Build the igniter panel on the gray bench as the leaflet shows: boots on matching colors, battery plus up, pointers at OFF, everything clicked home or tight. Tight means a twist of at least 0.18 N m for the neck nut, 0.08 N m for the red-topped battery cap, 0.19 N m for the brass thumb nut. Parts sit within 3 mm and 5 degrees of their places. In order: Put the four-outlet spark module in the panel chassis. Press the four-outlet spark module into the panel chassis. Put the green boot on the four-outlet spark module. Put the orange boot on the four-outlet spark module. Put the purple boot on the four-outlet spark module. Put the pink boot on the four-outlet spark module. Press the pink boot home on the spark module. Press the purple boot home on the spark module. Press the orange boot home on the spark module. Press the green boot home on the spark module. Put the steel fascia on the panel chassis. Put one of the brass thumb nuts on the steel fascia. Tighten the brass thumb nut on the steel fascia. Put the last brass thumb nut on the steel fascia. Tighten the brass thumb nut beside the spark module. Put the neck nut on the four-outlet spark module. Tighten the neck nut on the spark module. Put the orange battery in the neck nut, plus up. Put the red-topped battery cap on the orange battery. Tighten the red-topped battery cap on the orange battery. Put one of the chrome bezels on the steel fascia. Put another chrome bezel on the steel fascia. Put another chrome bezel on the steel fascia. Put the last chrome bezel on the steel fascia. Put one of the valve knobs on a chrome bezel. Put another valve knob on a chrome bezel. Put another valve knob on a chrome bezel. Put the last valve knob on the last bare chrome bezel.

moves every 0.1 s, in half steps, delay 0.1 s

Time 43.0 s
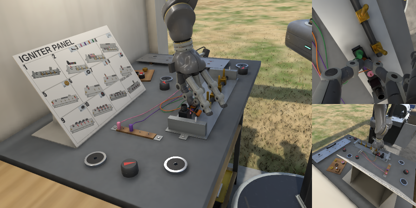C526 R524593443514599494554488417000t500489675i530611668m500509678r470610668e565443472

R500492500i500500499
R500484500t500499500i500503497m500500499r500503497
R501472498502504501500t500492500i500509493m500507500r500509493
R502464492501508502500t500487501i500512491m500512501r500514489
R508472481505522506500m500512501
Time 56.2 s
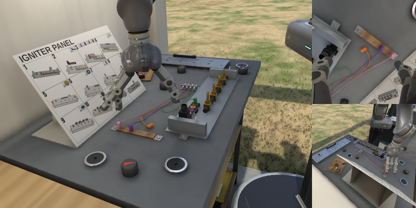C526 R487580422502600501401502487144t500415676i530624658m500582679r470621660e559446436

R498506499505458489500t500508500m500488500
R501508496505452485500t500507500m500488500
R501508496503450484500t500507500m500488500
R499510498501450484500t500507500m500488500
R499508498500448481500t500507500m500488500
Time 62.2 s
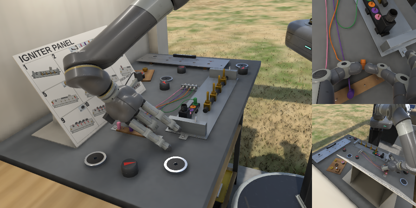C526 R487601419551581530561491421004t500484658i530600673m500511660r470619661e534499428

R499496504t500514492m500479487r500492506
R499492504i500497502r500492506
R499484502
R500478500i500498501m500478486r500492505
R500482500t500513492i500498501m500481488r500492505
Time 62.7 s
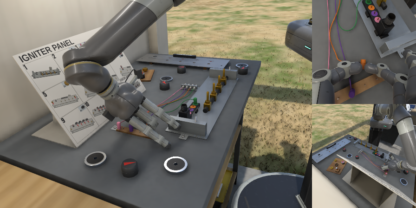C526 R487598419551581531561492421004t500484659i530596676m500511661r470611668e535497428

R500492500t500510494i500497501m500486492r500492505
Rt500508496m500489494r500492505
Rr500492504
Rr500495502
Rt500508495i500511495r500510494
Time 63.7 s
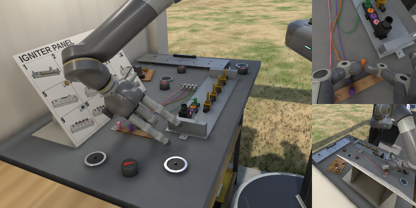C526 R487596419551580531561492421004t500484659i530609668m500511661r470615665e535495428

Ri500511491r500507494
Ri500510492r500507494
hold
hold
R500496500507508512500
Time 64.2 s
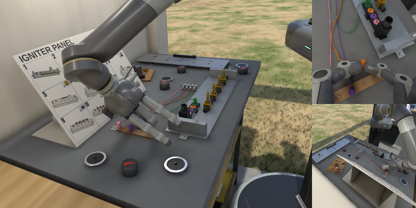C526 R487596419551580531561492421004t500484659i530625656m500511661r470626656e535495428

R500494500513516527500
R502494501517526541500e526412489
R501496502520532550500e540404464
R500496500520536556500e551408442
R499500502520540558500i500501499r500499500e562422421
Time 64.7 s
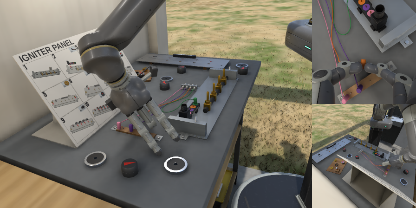C526 R487595419529589535540521411004t500484659i530625656m500511661r470630651e540478424

R498506506517542560500r500498502e564440413
R498508508517544560500r500496505
R500508508518544558500r500495506
R500512508517542555500i500499501r500493508
R499514504512540556500i500496504r500492508
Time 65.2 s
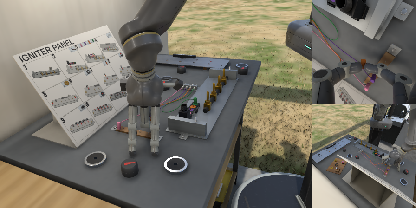C526 R486594420493593536487535407004t500484659i530634648m500511661r470630651e557459409

R499516504510540557500e565524384
R500514506508540557500e573546365
R500512506506538556500i500490510r500502498
R499510504502534555500i500490510
R499506502497528549500i500490509r500504496
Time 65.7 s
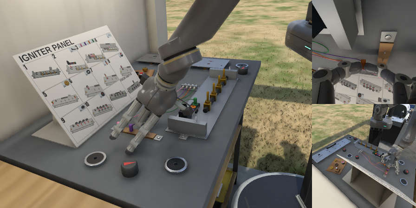C526 R485596421461582542440512421004t500484659i530628653m500511661r470624657e573461385

R499502502495522544500
R498504501496516534500i500501499
R498504499499510525500i500505496
hold
hold
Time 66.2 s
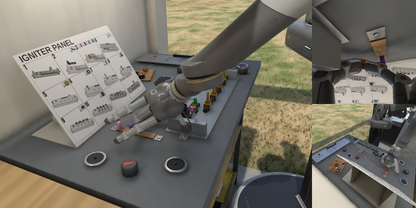C526 R485596422444569546428486432004t500484659i530625657m500511661r470625656e590481363

R499502502
hold
hold
R500506500
R499512502
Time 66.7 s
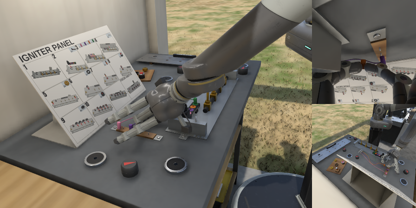C526 R485596422443568546428486432004t500484659i530626656m500511661r470625656e591482361

R500514500
R500512500
hold
R499504502
hold
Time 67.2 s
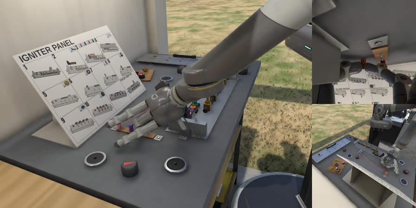C526 R485599422443568546428487432004t500484659i530626656m500511661r470625656e591485361

hold
Rt500499499i500499501m500504499r500500499
Rt500489499m500514499
Rt500487499m500517498
R500500500499500502500t500490500m500512500r500502498
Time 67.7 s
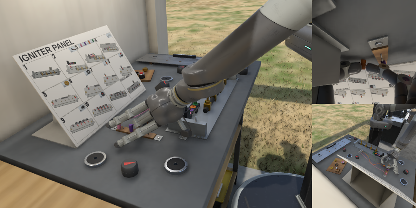C526 R484599422443568546428487432014t500480658i530625657m500518660r470622660e591485361

Rt500496499m500503500r500503497
Rt500500499r500503497
Rt500501500r500503497
Rr500503497
Rr500503497
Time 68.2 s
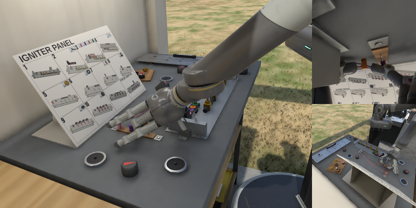C526 R484599422443568546428486432027t500474657i530625657m500524660r470619662e591486360

Rr500503497
Rr500506494
Rr500507494
R502498499499500498500
R511494493491498487500r500503497
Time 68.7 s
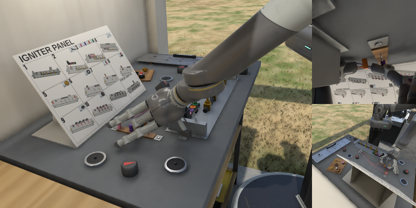C526 R485599422443568546428486432027t500474658i530625657m500524660r470620661e591486360

R514488488484498478500r500503497
R509478490479498473500
R504472495478498470500r500505496e426382626
R499470498478498470500e432400632
R496474501478498470500e439424632
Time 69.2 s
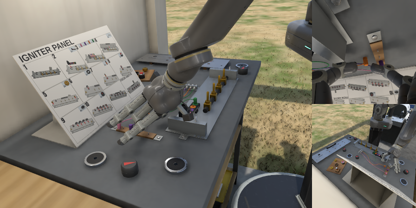C526 R487595419459585533427491432026t500474658i530625657m500524660r470623659e578462380

R492478506477498472500r500501499e443446625
R491482510477498472500e451464613
R489482509476498470500e454480601
R488484511475498467500e451494600
R486484512475498467500e452504596
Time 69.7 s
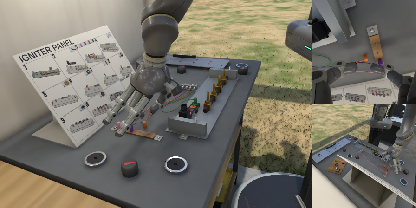C526 R486590420483597514427497432026t500474658i530625657m500524660r470625657e565449410

R488486511477498474500e460510576
R491492508482498482500e472512550
R497496503e485508527
R500500500497502497500
hold
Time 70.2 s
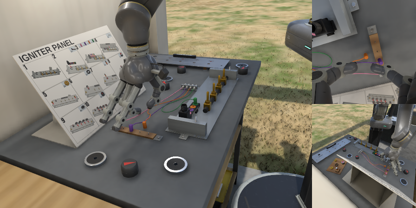C526 R484588422500600500428500431026t500474658i530625657m500524660r470625657e556451426

hold
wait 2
Rt500496505m500504505
Rt500480516m500520515
Rt500455521m500545520
Rt500444514m500557513
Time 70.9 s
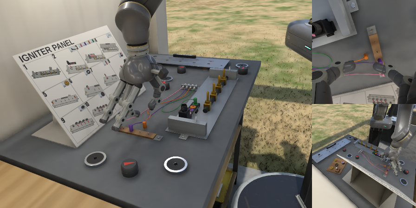C526 R484588422500600500427500431048t500464668i530625657m500536670r470625657e556451426

Rt500454505m500541505
Rt500474498m500525497
Rt500486497m500510498
Rt500493498
Rt500497499m500499500
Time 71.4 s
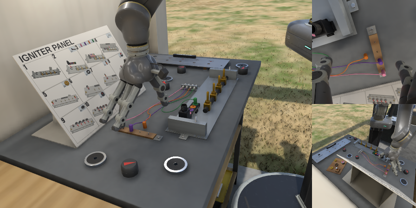C526 R484588422500600500427500431152t500410677i530625657m500589678r470625657e556451426

R499498502500494500500t500508499m500489500
R499498502500486500500t500511500m500488500
R498498499500482500500t500510499m500490499
R499498498500480500500t500509499m500490499
R501498498498478499500t500507499m500489499
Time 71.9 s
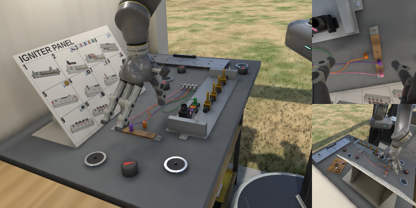C526 R484587422500600500435500424134t500419677i530625657m500577678r470625657e556451428

R500500500498474499500t500507499m500488500
R500500500498470499500t500507499m500488500
R498500499500468500500t500507500m500487501
R498500499500466500500t500508500m500488500
R501500498498464499500t500509500m500488500
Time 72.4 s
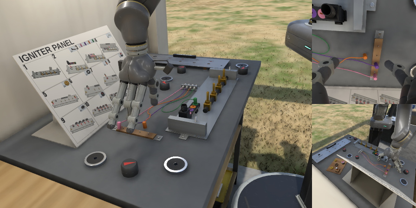C526 R484587422500600499459499409105t500429676i530625657m500558678r470625657e555450431

R501502498498464499500t500509500m500488500
R498502499498466499500t500509500m500488500
R499502498498466501500t500510500m500488500
R498500499498466501500t500510500m500488500
R500500500498468499500t500510500m500488500
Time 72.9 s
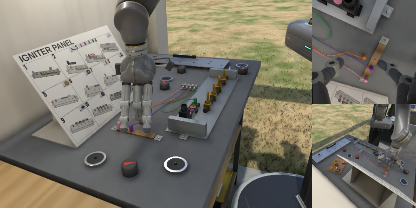C526 R484588421501600497493497400076t500442676i530625657m500541678r470625657e554451436

R500502500500472500500t500509500m500488500
R499504498499474502500t500512500m500488500
R500502500498476501500t500512500m500490500
R499502502498480499500t500512500m500495500
R500504500498482499500t500512500m500496500
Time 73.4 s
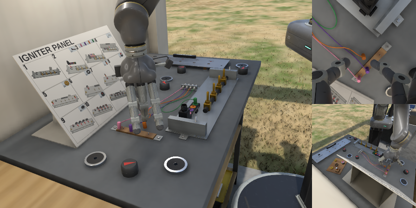C526 R484588421501600496519496402044t500457676i530625657m500524678r470625657e553452440

R500506500500484500500t500512500m500498500
R500504500500488500500t500512500
R499504498500490500500t500505500m500498500
R498506499499492502500t500505498i500498502m500490497r500497502
R500504500499494502500t500505500i500499500m500501500r500499500
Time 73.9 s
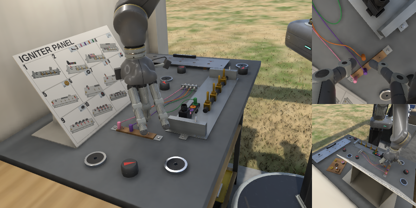C526 R483590421502600496532496405027t500471676i530625657m500521678r470625657e552453441

Rt500505500m500502500r500501499
Ri500501499
Rt500503499i500503498m500494498r500500501
Rt500501500i500503497m500501500r500500501
R500506500501498498500i500503497
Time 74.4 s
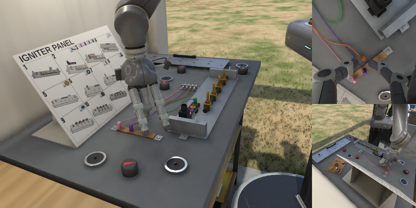C526 R483590421501600496533496406019t500476675i530622659m500518677r470625657e552453442

R500514500502494494500
R499524498502494494500m500502501
R499530498r500501499
R500526500
R502516501
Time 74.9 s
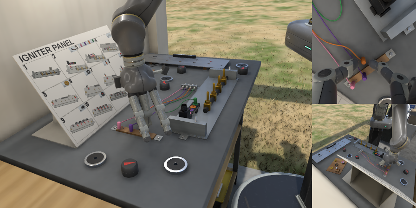C526 R483595420505600497536496407022t500476676i530624657m500522678r470624658e549457441

R500508500
hold
hold
Rt500504500m500495500
hold
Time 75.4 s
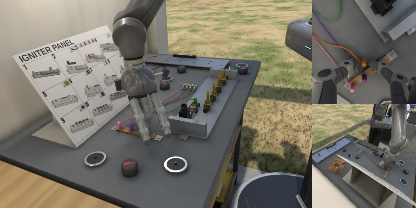C526 R483597421504600497536496407022t500476676i530624657m500521678r470623658e548458441

Rt500504500m500495500
Rt500505500m500495500
Rt500505500m500495500
Rt500505500m500495500
Rt500505500m500494500
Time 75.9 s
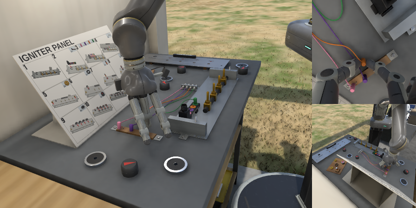C526 R483597421504600497536496407010t500481676i530624657m500514678r470623658e548458441

Rt500503499m500496498
Rt500514494i500496503m500479490r500499501
R502502501498500499500t500525488i500493506m500465480r500495504
Rt500530485i500492506m500458474r500491507
Ri500492506m500459475r500491507
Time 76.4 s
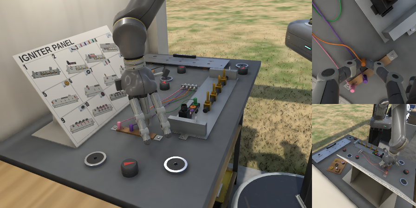C526 R483597421504600497536496407005t500483676i530620661m500511678r470620661e548458441

Rt500528486i500492506r500492506
Ri500492505r500492505
Ri500492505r500492505
Ri500492505r500492505
R499498498i500492505r500492505
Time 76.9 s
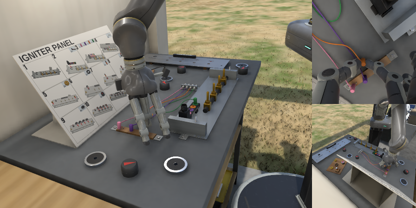C526 R483597421504600497536495407004t500483675i530608669m500511678r470607670e548458441

R499490498i500492505r500492504
R501478498i500491504r500495502
R503462503r500497501
R508450507500498500500i500495502r500496502e525466499
R521448513500494500500
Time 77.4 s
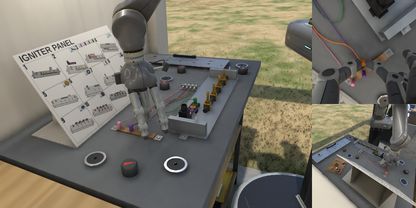C526 R484591421504600497536495407004t500484675i530596675m500511678r470598675e550455442

R540456521499488498500
R560470535497484497500
R576484546496480499500
R589494552496476499500
R593498551496474499500
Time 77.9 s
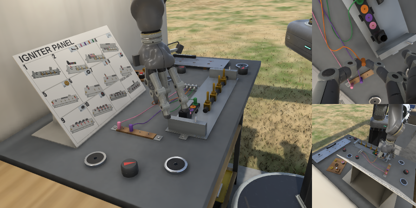C526 R499582429505600495550493413004t500484675i530594676m500511678r470595676e561443447

R591500553497476497500
R582500548497478497500
R566500537497482497500
R550504528497488497500
R531514516498492499500
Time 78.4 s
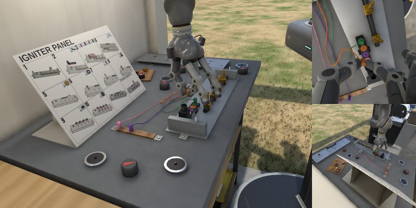C526 R521582442507600493566490426004t500484675i530594676m500511678r470595676e573434457

R514518509
R505514504
R499506502501500498500
R500502500
hold
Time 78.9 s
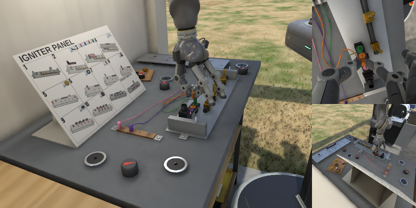C526 R524585443508599493568489428004t500484675i530594676m500511678r470595676e573434460

hold
R501510498503500505500
R501522496503500509500
R501522496
R500518500
R499514502499500502500
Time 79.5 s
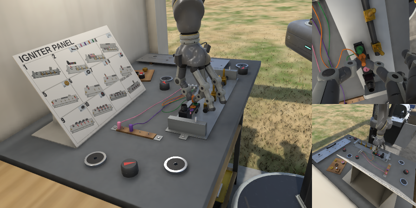C526 R524589443504600494569493428004t500484675i530594676m500511678r470595676e571435458

R500510500
R500508500
R500506500
hold
hold
